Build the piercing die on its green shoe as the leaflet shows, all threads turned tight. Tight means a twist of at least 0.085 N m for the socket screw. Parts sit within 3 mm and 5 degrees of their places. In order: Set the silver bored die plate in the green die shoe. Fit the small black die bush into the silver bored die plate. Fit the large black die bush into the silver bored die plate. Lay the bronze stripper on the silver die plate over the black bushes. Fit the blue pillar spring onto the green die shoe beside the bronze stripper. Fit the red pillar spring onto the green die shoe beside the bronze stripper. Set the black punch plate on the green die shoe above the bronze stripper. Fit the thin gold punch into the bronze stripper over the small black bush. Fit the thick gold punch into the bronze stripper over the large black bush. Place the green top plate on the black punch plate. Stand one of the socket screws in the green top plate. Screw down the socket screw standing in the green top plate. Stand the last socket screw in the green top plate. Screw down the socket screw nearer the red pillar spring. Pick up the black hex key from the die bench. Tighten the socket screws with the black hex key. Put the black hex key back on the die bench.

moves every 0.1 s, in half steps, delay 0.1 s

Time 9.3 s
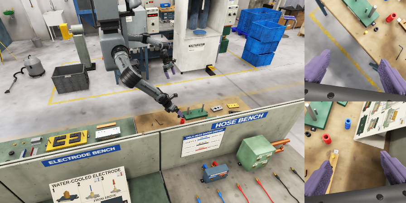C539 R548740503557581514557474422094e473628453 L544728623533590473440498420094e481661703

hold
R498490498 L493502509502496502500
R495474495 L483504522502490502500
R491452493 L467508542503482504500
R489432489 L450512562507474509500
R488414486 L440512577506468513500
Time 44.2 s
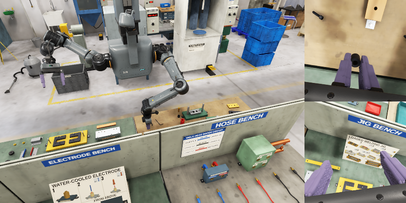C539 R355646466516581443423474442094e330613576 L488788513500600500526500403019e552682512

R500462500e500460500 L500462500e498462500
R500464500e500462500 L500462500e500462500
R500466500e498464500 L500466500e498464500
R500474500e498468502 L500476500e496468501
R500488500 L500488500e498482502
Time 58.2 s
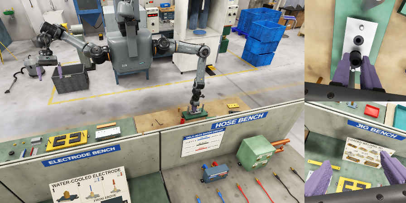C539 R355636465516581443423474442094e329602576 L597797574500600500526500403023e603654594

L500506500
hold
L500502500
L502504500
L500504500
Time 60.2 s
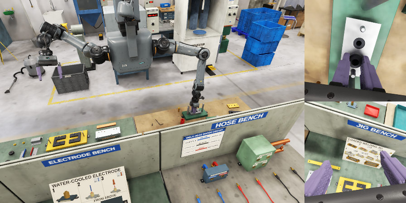C539 R355636465516581443423474442094e329602576 L597801574500600500526500403023e603657592

hold
hold
L500490500
L500476500
L512458503500500498500
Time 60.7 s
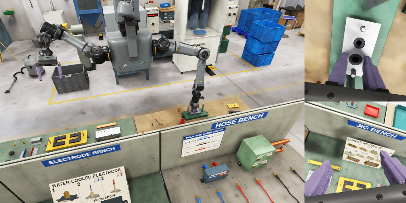C539 R355636465516581443423474442094e329602576 L597799574500600500526500403031e603655593

L531442508503502492500
L552434517504502486500
L570436521504502484500
L580440524504502484540
L586442525504504482540
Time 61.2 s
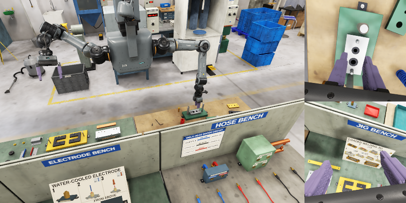C539 R355636466516581443423474442094e329602576 L610783578510599502524500403031e602642606

L588444525504504482540
L587446527504502482540
L589446527504502482540
L590446525504502480530
L588446525504502480500
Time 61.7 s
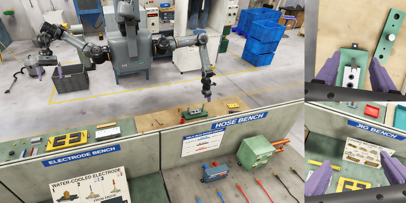C539 R355636465516581443423474442094e329602576 L634768585526596506521500402071e599634615

L587444527504502482500
L587444527504504482500e489488525
L588446525502504482500
L588446525502502482500
L588444525504502482500
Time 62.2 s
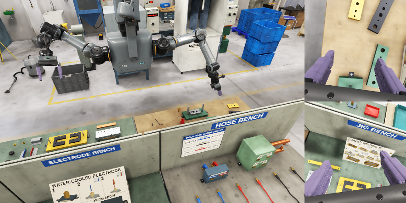C539 R355636465516581443423474442094e330602576 L659752593543590508518500402080e597630621

L588444525504502482500
L588444525502504480500
L588444523502504480500
L588444525502502482500
L588444525502502482500e502508500
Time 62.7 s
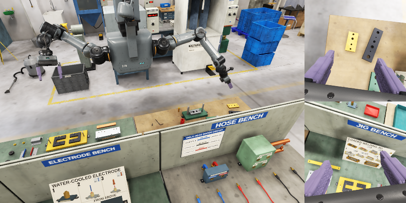C539 R355636465516581443423474442094e330602576 L683737599558581509516500401080e596628621

L587446527502502480500
L586450525502504480500
L582458522502504484500
L566476518502502486500
L541498511501500490500
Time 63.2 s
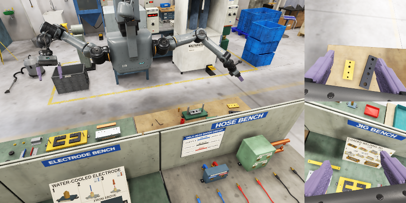C539 R355636465516581443423474442094e329602576 L706724606570571509513500401080e598632617

L520510504501500494500
hold
hold
hold
R500502500 L500504500
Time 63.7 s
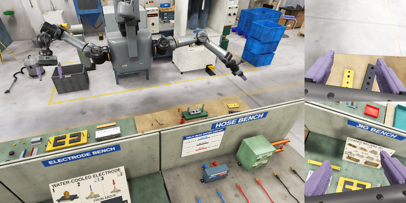C539 R355636465516581443423474442094e329602576 L710725607573568509513500401080e599633615

R500508500e500508500 L500508500e500510500
R500514500e500516500 L500516500e500516502
R500522500e500524500 L500522500e500524502
R500530500e500530500 L500530500e500530500
R500538500e500538500 L500538500e500536500
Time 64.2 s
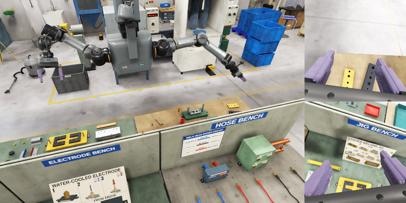C539 R355641465516581443423474442094e329607576 L710730607573568509513500401080e600639615

R500544500e500542500 L500544500e500542498
R500550500e498546502 L500550500e502546496
R500548500e498544502 L500548500e502544496
R500542500e500540500 L500540500e500540498
R500540500e500540500 L500540500e500540500
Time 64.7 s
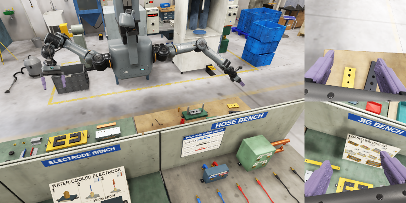C539 R355654465516581443423474442094e329619576 L710743607573568509513500401080e600651614

R500538500e500540500 L500540500e500540502
R500538500e500540500 L500540500e500540500
R500540500e500540500 L500540500e500540500
R500540500e500540500 L500538500e500540502
R500542500e500540500 L498540500e500540500
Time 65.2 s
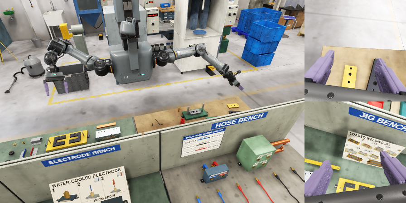C539 R355665465516581443423474442094e329630576 L710754607573568509513500401080e600662614

R500540500e500540500 L500540500e500540500
R500538500e500540500 L500540500e500540500
R500540500e500540500 L500542500e500540500
R502540500e500540500 L500540500e500540500
R502538500e500540500 L500538500e500540502
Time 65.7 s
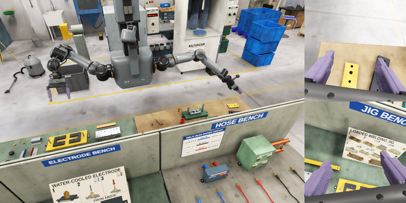C539 R355676465516581443423474442094e329642576 L710765607573568509513500401080e600673614

R500538500e500538500 L500538500e500538502
R498538500e500538500 L500538500e500538500
R500540500e500540500 L500540500e500538498
R500540500e500540500 L500540500e500540500
R500540500e500540500 L500540500e500540500
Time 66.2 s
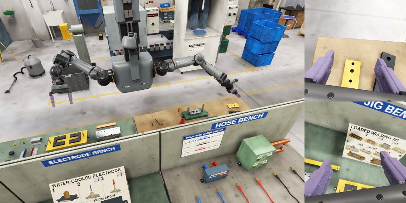C539 R355687465516581443423474442094e329653576 L710776607573568509513500401080e600684614

R500538500e500538500 L500538500e500538502
R500538500e500538500 L500538500e500538500
R500538500e500538500 L500538500e500538500
R500538500e500538500 L500538500e500538500
R500536500e500538500 L500536500e500536500
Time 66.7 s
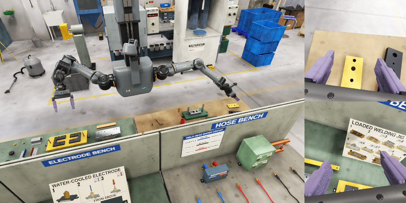C539 R355698465516581443423474442094e329663576 L710787607573568509513500401080e600694614

R500538500e500538500 L500538500e500538500
R500538500e500538500 L500538500e500538502
R500536500e500538500 L500536500e500538502
R500538500e500538500 L500538502e500538500
R500538500e500538500 L500536500e500538500
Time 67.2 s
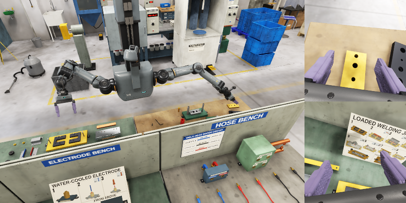C539 R355708465516581443423474442094e329674576 L710797608573568509513500401080e600705614

R500532500e502536500 L500532500e498534504
R500522500e502528500 L500524500e497530506
R500514500e502518500 L500514500e498518504
hold
hold
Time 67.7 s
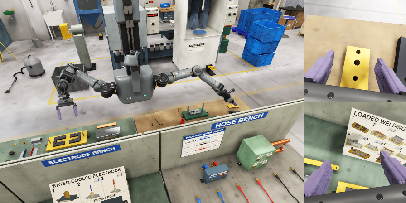C539 R355714465516581443423474442094e330680576 L710802608573568509513500401080e599711615

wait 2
R500502500
L500502500
L501512494
L501524488
L500528488
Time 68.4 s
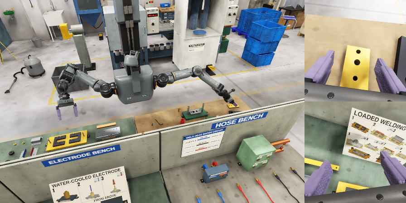C539 R355714466516581443423474442094e330680576 L710804607573568509513500401080e600713613

L499526494
L500516500
hold
hold
L500500500500500500460
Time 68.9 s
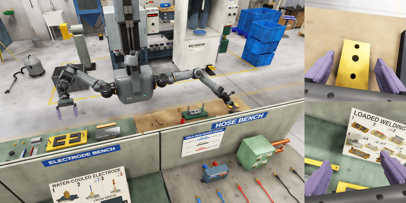C539 R355714465516581443423474442094e330680576 L710808606573568509513500401080e601715611

L500500500500500500460
L500500500500500500460
hold
L500502500500500500460
L500502500500500500460
L500502500500500500490
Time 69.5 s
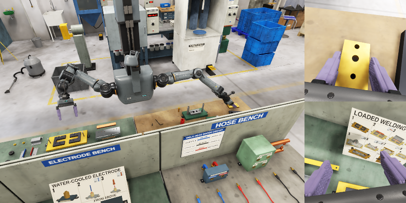C539 R355714465516581443423474442094e330680576 L710808606573568509513500401056e601715611

L500502500500500500490
L500502500500500500490
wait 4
L496486500
L490472499
L466464502
L436466500
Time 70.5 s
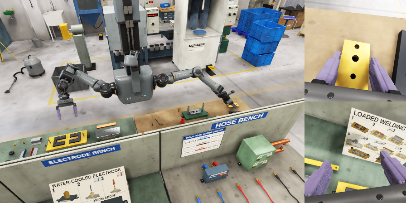C539 R355714465516581443423474442094e330680576 L706804605572568509513500401056e599710616

L411476499e466448564
L402486498e462454560
L400492496500500500500e464460550
L402494498e465462542
L402498498e468466534
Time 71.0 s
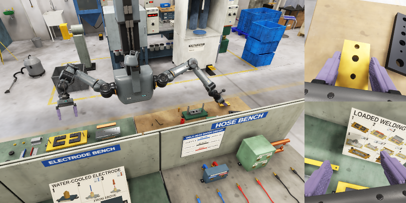C539 R355714465516581443423474442094e329680576 L680801604573568510513500401056e589697631

L400500498e468468530
L400504498e473474525
L404508498e477480519
L424518499e489492509
L446526499
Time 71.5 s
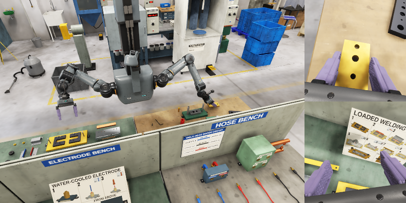C539 R355714465516581443423474442094e330680576 L654803603573568510513500401056e582691637

L472524499
L492518501
L502510500
L502502500
hold
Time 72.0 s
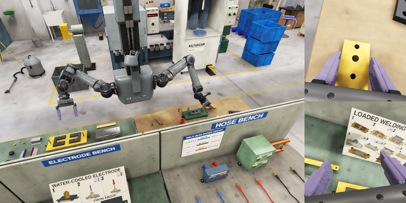C539 R355714465516581443423474442094e330680576 L650808603572568510513500401056e584693635

hold
hold
hold
L502496500
hold
hold
hold
L502498500500500500514
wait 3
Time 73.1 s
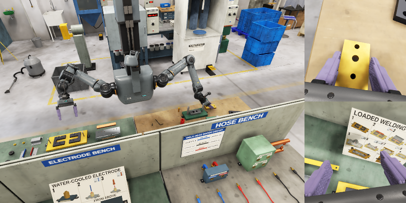C539 R355714465516581443423474442094e330680576 L651808603572568510513500401056e584693635

hold
hold
hold
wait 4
L498502500
hold
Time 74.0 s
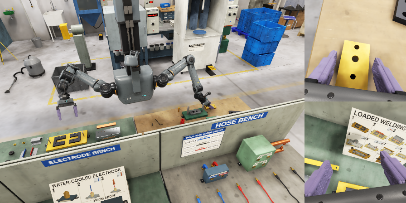C539 R355714465516581443423474442094e330680576 L651808603572568510513500401070e584693635

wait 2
R500498500 L500498500
R500490500e500490500 L500490500e500490502
R500478500e500478500 L500478500e500478502
R500466500e500466500 L500466500e500468500
R500458500e500460500 L500458500e498460502
